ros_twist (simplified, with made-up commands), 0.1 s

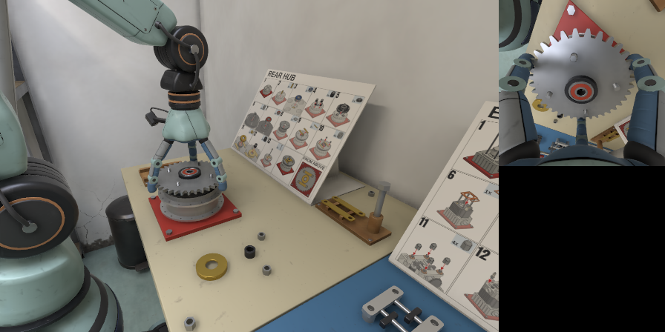R 233 32 83, -2 0 -100, 100 5 -2, 142, tips 0 -81 147, 68 38 147, -69 39 147. Base. Camera 66 -462 345, 49 76 -42, 84 -54 1

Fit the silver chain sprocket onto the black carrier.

twist: {linear: {x: -0.001, y: -0.001, z: 0.009}, angular: {x: 0.00, y: 0.00, z: 0.00}}
gripper: {position: 0.079}
thumb: {thumb_x: 0.010, thumb_y: -0.230, thumb_z: -0.010}
index: {index_x: 0.262, index_y: 0.177, index_z: 0.030}
middle: {middle_x: -0.270, middle_y: 0.178, middle_z: 0.030}
cmd_vel: {linear: {x: 0.000, y: 0.000}, angular: {z: 0.00}}
